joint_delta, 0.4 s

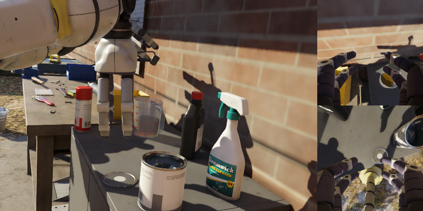R joints 99 4 -77 84 -85 100 -22, 642 116 147, 7 7 -100, 24 -97 -5, 85, tips 30 -56 235, 29 55 235, -29 56 235, -29 -55 234. L joints 124 82 -85 134 67 -99 157, 599 625 340, 74 35 -57, 42 -91 0, 100, tips 30 63 234, 29 -62 235, -29 -62 235, -29 63 235. Torso joints 549. Camera 872 -703 390, -14 97 -21, 98 16 10

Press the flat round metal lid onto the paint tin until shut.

R502515436458537494536499t500499500i500500500m500500500r500500500 L501501501500501500499501t500501500i500500500m500500500r500500500
